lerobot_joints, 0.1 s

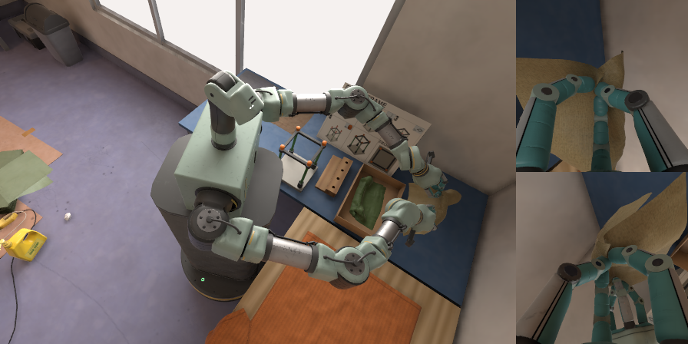R joints 83 6 -92 62 -152 52 115, 768 63 1020, 77 29 -57, -51 82 -26, 9, tips 0 4 145, 15 9 145, -14 8 144. L joints 94 24 -115 62 59 -40 -88, 821 212 1022, 82 -1 -57, 56 17 81, 8, tips 0 -1 146, 14 -10 145, -14 -10 145. Torso joints 407. Base. Camera 173 -427 1875, -5 53 -85, 97 21 7
{"right_j1.pos": 83.3, "right_j2.pos": 5.6, "right_j3.pos": -91.9, "right_j4.pos": 62.0, "right_j5.pos": -152.2, "right_j6.pos": 51.6, "right_j7.pos": 114.6, "right_grip.pos": 6, "right_thumb_x.pos": 0.0, "right_thumb_y.pos": 4.0, "right_thumb_z.pos": 144.5, "right_index_x.pos": 14.7, "right_index_y.pos": 8.8, "right_index_z.pos": 144.7, "right_middle_x.pos": -13.7, "right_middle_y.pos": 7.6, "right_middle_z.pos": 144.0, "left_j1.pos": 93.9, "left_j2.pos": 23.9, "left_j3.pos": -115.0, "left_j4.pos": 61.7, "left_j5.pos": 59.5, "left_j6.pos": -39.6, "left_j7.pos": -88.4, "left_grip.pos": 5, "left_thumb_x.pos": 0.0, "left_thumb_y.pos": -1.3, "left_thumb_z.pos": 145.5, "left_index_x.pos": 13.9, "left_index_y.pos": -10.3, "left_index_z.pos": 145.2, "left_middle_x.pos": -13.6, "left_middle_y.pos": -9.7, "left_middle_z.pos": 144.6, "t1.pos": 407.4, "forward.pos": 0.0, "left.pos": 0.0, "turn_left.pos": 0.0}

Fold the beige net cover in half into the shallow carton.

{"right_j1.pos": 83.3, "right_j2.pos": 5.6, "right_j3.pos": -91.9, "right_j4.pos": 62.1, "right_j5.pos": -152.3, "right_j6.pos": 51.7, "right_j7.pos": 114.6, "right_grip.pos": 5, "right_thumb_x.pos": 0.0, "right_thumb_y.pos": 6.0, "right_thumb_z.pos": 142.9, "right_index_x.pos": 10.7, "right_index_y.pos": 5.7, "right_index_z.pos": 142.7, "right_middle_x.pos": -13.1, "right_middle_y.pos": 7.1, "right_middle_z.pos": 143.4, "left_j1.pos": 93.9, "left_j2.pos": 23.9, "left_j3.pos": -115.0, "left_j4.pos": 61.8, "left_j5.pos": 59.5, "left_j6.pos": -39.6, "left_j7.pos": -88.4, "left_grip.pos": 3, "left_thumb_x.pos": 0.0, "left_thumb_y.pos": -6.5, "left_thumb_z.pos": 142.7, "left_index_x.pos": 9.0, "left_index_y.pos": -5.3, "left_index_z.pos": 142.3, "left_middle_x.pos": -10.7, "left_middle_y.pos": -6.3, "left_middle_z.pos": 142.9, "t1.pos": 407.4, "forward.pos": 0.0, "left.pos": 0.0, "turn_left.pos": 0.0}
